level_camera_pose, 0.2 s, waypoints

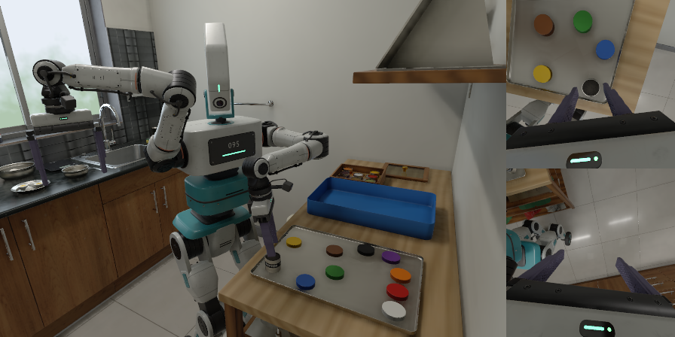R -486 255 757, 0 100 0, -79 0 -61, 128. L 42 526 802, 17 98 -3, -17 0 -99, 62. Base. Camera 614, -1 32 95, 100 3 0
R378564439500600500421500439128 L511631450517598497483500401062 B500500500

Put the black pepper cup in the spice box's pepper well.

L511636450517598497483500401062
